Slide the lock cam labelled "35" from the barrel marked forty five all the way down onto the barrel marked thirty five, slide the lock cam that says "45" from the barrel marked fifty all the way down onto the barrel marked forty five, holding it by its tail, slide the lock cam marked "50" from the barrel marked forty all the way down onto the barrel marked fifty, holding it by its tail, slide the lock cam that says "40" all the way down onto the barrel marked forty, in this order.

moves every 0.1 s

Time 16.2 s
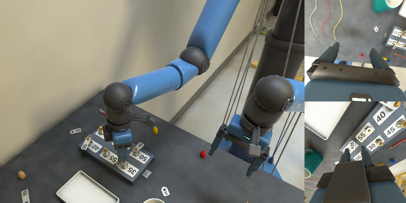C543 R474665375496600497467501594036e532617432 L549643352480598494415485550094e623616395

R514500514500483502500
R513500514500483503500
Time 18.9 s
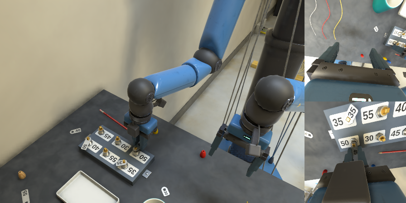C543 R487673389496600498418498558018e545626446 L549643352480598494415485550094e623616395

R499485501503500497500
R492483506501502499500
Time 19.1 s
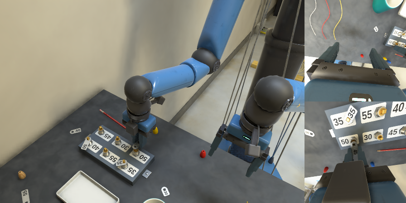C543 R487669389499600501419498558018e544625444 L548643352480598494415485550094e623616395

R483483513501504499500
R471490521501507499500
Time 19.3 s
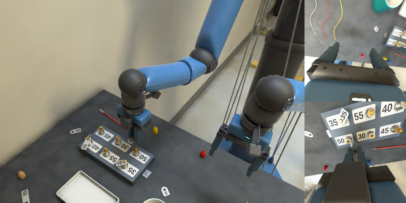C543 R482665393499600502421498561018e541624443 L549643352479598494415485550094e623616395

R462497527501509499500
R458499529500510500500
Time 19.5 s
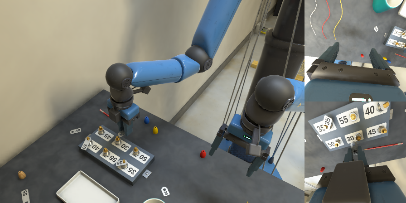C543 R473665399501600502426499567018e537623444 L549643352480598494415485550094e623616395

R458500529501510500500
R462502527501509500500
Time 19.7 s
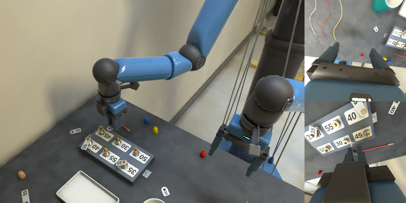C543 R463665405501600503431499573018e531621444 L548643352480598494415485550094e623616395

R468503523501508500500
R481507514
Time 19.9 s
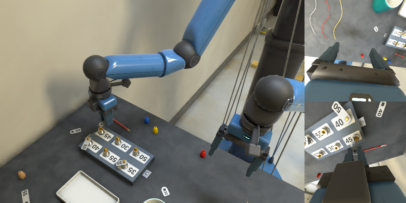C543 R457666410502600503435499576018e527619445 L548643352480598494415485550094e623616395

R493511505
R499508501500501501500
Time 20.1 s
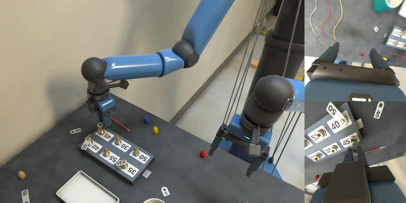C543 R456669411502600503435498576018e526619445 L548643352480598494415485550094e623616395

hold
hold
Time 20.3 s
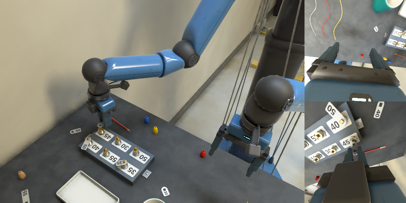C543 R456669410501600503436498577018e526619445 L549643352480598494415485550094e623616395

hold
R500502500
R500504499
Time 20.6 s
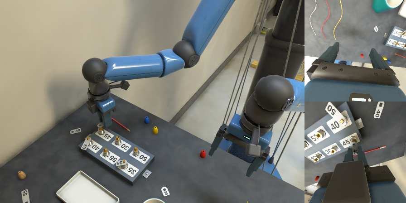C543 R456669411501600503436498577018e526619445 L549643352480598494415485550094e623616395

R500504499
R500503500
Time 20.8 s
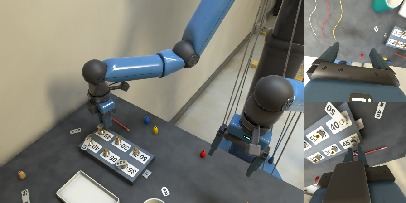C543 R456670410501600503436498577018e526619445 L549643352480598494415485550094e623616395

R500504500
R500506500
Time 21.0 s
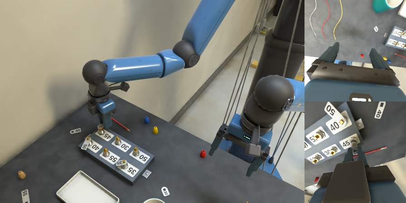C543 R456671410501600503436498577018e526619445 L549643352480598494415485550094e623616395

R500507500
R500506500
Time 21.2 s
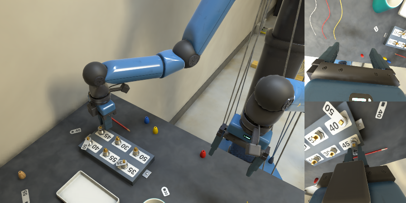C543 R456673410501600503436498577018e526619445 L549643352480598494415485550094e623616395

R500504500
hold
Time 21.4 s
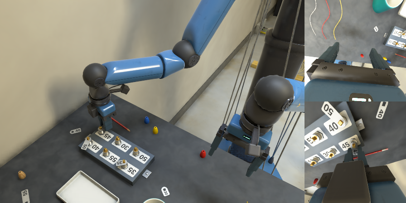C543 R456674410501600503436498577018e526619445 L549643352480598494415485550094e623616395

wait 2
R500501500500500500518
hold
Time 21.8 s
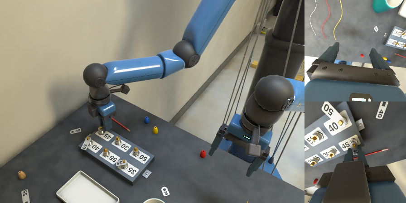C543 R456674410501600503436498577018e526619445 L549643352480598494415485550094e623616395

hold
hold
